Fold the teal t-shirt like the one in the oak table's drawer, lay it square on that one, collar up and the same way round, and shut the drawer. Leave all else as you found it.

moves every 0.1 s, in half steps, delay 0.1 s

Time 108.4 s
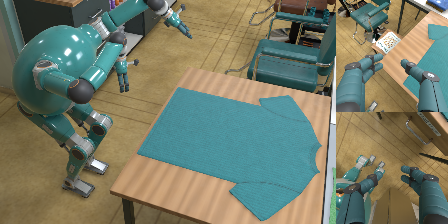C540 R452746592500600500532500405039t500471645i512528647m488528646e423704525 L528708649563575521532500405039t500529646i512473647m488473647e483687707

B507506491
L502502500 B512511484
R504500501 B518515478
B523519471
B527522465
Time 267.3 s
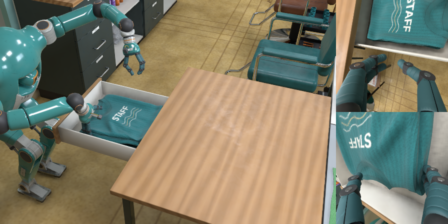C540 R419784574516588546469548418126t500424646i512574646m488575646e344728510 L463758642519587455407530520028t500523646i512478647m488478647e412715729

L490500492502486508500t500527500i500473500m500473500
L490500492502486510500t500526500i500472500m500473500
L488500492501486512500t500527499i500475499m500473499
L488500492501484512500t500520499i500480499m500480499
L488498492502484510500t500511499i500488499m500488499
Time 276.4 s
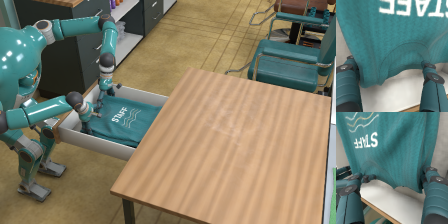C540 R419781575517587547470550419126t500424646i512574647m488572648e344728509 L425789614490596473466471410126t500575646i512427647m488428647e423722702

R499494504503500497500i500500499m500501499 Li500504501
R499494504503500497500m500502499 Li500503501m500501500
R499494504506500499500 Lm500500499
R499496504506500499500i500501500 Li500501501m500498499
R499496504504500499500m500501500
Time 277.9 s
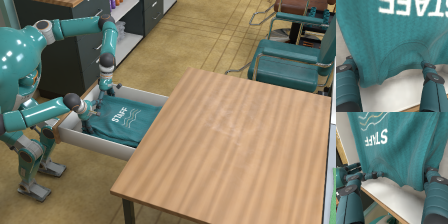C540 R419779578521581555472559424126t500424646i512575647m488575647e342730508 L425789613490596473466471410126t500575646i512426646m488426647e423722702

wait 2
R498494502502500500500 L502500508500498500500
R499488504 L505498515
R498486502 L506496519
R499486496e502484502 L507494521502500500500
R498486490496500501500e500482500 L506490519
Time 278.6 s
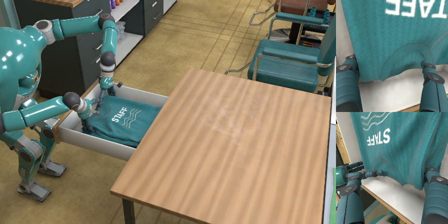C540 R418777579521580556472560425126t500424646i512575647m488574647e341729508 L426789616490596473467471410126t500575646i512426646m488426647e423722705

R495486489494500501500 L505484515502500500500
R494488489495500503500 L505482511
R497488486495500503500 L503478505
R497490488493500504500 L500476502
R496488491492500502500 L500474502498500500500
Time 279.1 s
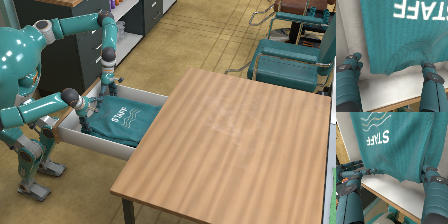C540 R417773576519583552471556422126t500424646i512574647m488574647e341725508 L428785620491596474467472410126t500575646i512426646m488426647e422720708

R497482495492500502500 L500472502
R499480496491500504500 L500470502
R500478498491500504500 L502468502
R500476498493500504500e503490503 L502466502498500502500e497480503
R500476498493500504500e508482507 L500466500
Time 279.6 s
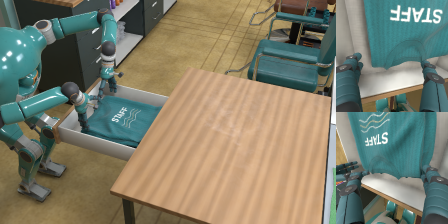C540 R417768574517587545469549418126t500424646i512574647m488574647e342721509 L428777620490596473467471410126t500575646i512426646m488426647e421717709

R499478496493500504500 L500468500498500500500
R497478495495500503500 L500470502
R497476495496500501500 L500466502498500500500
R496480493 L501472504498500500500
R496480493498500500500 L503472505498500500500
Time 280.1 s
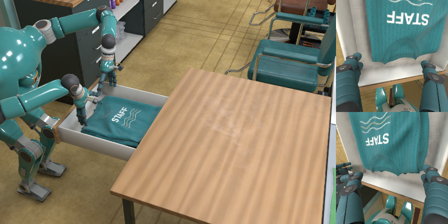C540 R416762573515590540468543416126t500424646i512574647m488574647e344717510 L428767621489595471467469411126t500575646i512426646m488426647e420713710

R496482491 L504472507496500501500e494486510
R496482491498500500500 L504474509e494486510
R494482491496498501500 L505476511498500502500e494490511
R494482489 L507476513498500502500
R494484489498500502500 L509478514496500501500
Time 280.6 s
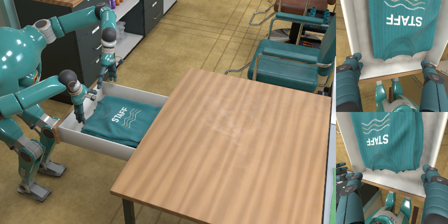C540 R415757570514591538469541414126t500424646i512574647m488574647e342714510 L429760623489594469468467411126t500575646i512426646m488426647e419710713

R492486490 L507478515496500501500
R492486490498500500500 L507480515
R493486487496500501500 L507480515498500500500
R493486487 L507482515498500500500
R494488489498500500500 L509482514498500500500
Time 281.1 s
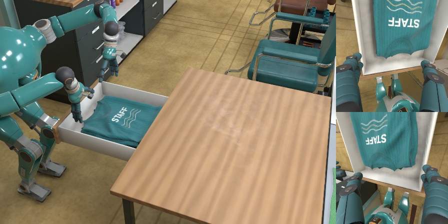C540 R412752566513592536468539413126t500424646i512574647m488574647e340712509 L431754627488593466468464412126t500575646i512426646m488426647e416709717

R494490489 L509484514498500502500
R494492491498500500500 L507486513498500502500
R497494495 L504492507
hold
L500500500
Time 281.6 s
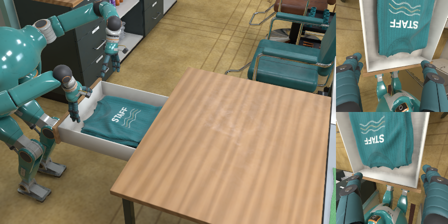C540 R411750564513593535468537413126t500424646i512574647m488574647e339711508 L433750630487593465468463413126t500575646i512426646m488426647e416708719

hold
L500502498
R511506502 L498508492
R521512504498500500500 L497514484502500498500
R528518506497500503500 L495518479
R530518508496500501500 L493520477504502499500
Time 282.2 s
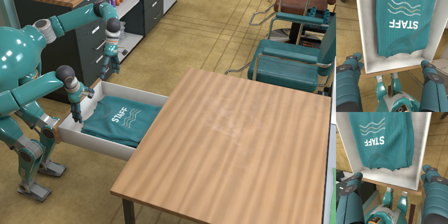C540 R415752565512593534468536413126t500424646i512574647m488574647e343712510 L432753627488593466468464413126t500575646i512426646m488426647e417709717

R530520506496500501500 L493522477504500499500
R530522506496500501500 L495522477503500497500
R530524506496500501500 L495526479
R528524506496500501500 L495528479504500499500
R526528505494500501500 L496528482504500499500e506500480
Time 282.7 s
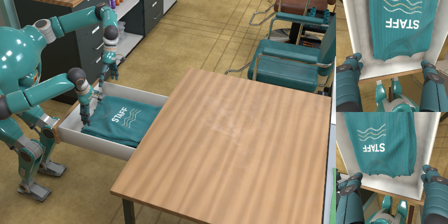C540 R422758566511594531468533411126t500424646i512574647m488574647e349714514 L431759622489594469467467412126t500575646i512426646m488426647e419711712

R521530502 L497530486503500497500
R515530501496502501500 L498530492
R510530500 L501532496
R510532500498500500500 L502534498
R508534498e507506505 L501534496502500500500
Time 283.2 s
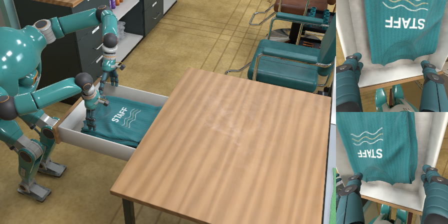C540 R427766567510596528467530411126t500424646i512574647m488574647e354717518 L430767619490595471467469411126t500575646i512426646m488426647e420712708

R506536499 L501534496
R506536499500500500500 L502534498
R504540499498500500500 L500536500
R504538499 L500534498
R504538499 L502534498
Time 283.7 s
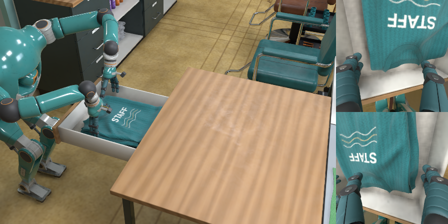C540 R429776567510596527467528410126t500424646i512574647m488574647e355721518 L431777618490595472467470411126t500575646i512426646m488426647e421716707

R504536499 L502532498502500500500
R502534500 L500532500
R500534498498500500500 L500530500
R500532500 L500528500
R500528500 L500524500
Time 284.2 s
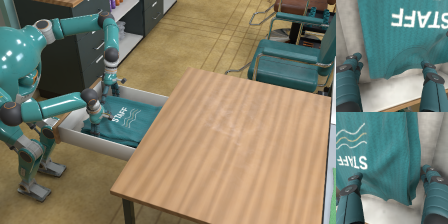C540 R429786566510596526467528410126t500424646i512574647m488574647e356726519 L431786618490596472467471410126t500575646i512426646m488426647e422721706

R500518500 L500514500
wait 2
L500500500
hold
R502498502502500500500 L499500496498500500500
R503496503504500499500 L499498494496500501500
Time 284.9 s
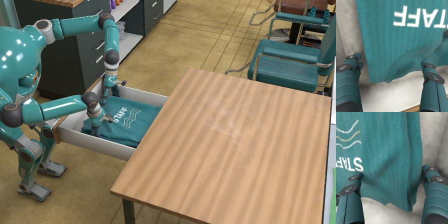C540 R429789566510596526467528410126t500424646i512574647m488574647e356728519 L431788618490596472467470410126t500575646i512426646m488426647e422722706

R501496506506500499500 L496498493496500501500
R501496506506500499500 L496496493495500503500
R503494505506500499500 L498496490495500503500
R503494505505500497500 L498496492494500501500
R501494506507500496500 L498494492492500502500
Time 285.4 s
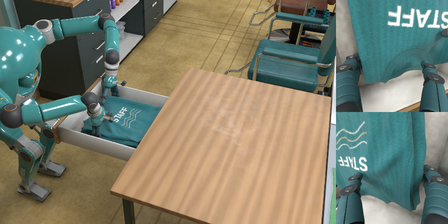C540 R430787568512594532467534412126t500424646i512574647m488574647e355728518 L430787615488594467467465412126t500575646i512426646m488426647e422723706

R501492506507500496500 L499494494493500504500
R503492505508500498500 L499494496493500504500
R503492503508500498500 L500492498492500502500
R501490504505500497500 L498492498494500501500
R501488504505500497500 L500492498495500503500
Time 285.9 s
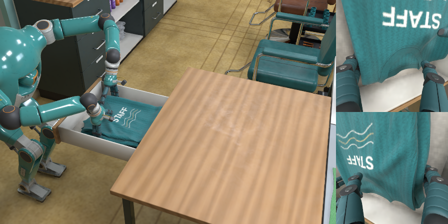C540 R431785569514592538468540414126t500424646i512574647m488575647e354729517 L430785614486591461468459415126t500575646i512426646m488426647e422724708

R500490502508500498500 L500492500495500503500
R502490500508500498500 L500492500494500501500
R502490502505500497500 L500490500494500501500
R501490504505500497500 L500490500495500503500
R501490504508500498500 L500490500493500504500
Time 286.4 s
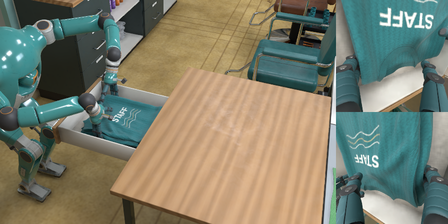C540 R431782570516589543469546417126t500424646i512574647m488575647e353729516 L429783614484589457469454417126t500575646i512426646m488426647e421724711

R501490504508500498500 L500492498492500502500
R501492506507500496500 L500492498492500502500
R501492506507500496500 L499492496493500504500
R503494505508500498500 L499494496493500504500
R504494507508500498500 L499496494494500501500
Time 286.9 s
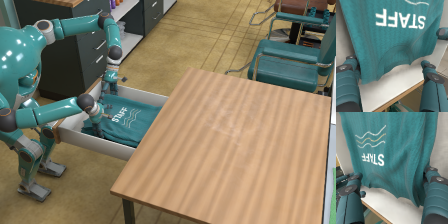C540 R432780572518585550470553421126t500424646i512574647m488575647e351731515 L429780613482585450470447421126t500575646i512426646m488426647e420725713

R504494509505500497500 L497496495495500503500e499498504
R504494509505500497500 L497494495493500504500e499498504
R502496510508500498500e498498498 L499494494494500501500
R502496510508500498500e500498500 L499496494494500501500
R504496507505500497500 L496498493495500503500
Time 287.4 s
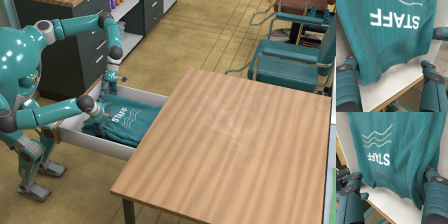C540 R433778575520581555472559424126t500424646i512574647m488575647e351731515 L429779611480581445472442424126t500575646i512426646m488426647e420725714

R504500509503500497500 L497498495495500503500
R504498509506500499500 L499498494494500501500
R501500506504500499500 L499498496
R500500502
hold
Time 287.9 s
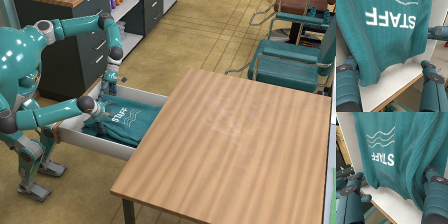C540 R433778577521579558473561426126t500424646i512574647m488575647e351732515 L428778610479579442472439426126t500575646i512426646m488426647e420726715

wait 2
R496500493498500500500 L502498508502500500500
R494498483495500503500 L503496516506500499500
R494496481493500504500 L506496519508500498500
R495498485492500502500 L506498517508500498500
R495498487490500502500 L505500513508500498500
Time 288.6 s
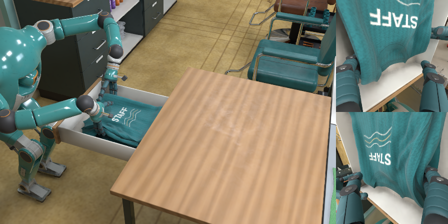C540 R432777574520581555472558424126t500424646i512574647m488575647e351731514 L429778613480581445472441424126t500575646i512426646m488426647e420725716

R495498489491500504500 L505500511507500496500
R496500491491500504500 L505500511509500496500
R496502491491500504500 L504500509509500496500
R498500492489500505500 L504498507509500496500
R499498494489500505500 L502498508511500495500
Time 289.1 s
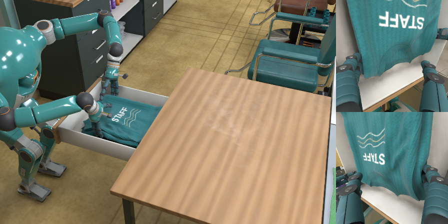C540 R431778570517586547470551419126t500424646i512574647m488575647e351728514 L430778616482586452470448420126t500575646i512426646m488426647e420723715

R497492495492500502500 L501498506510500498500
R497486495494500501500 L501496504506500499500
R497478497 L501486504504500499500
R498468498497500503500 L501476504504500499500
R495462497 L503468503504500499500
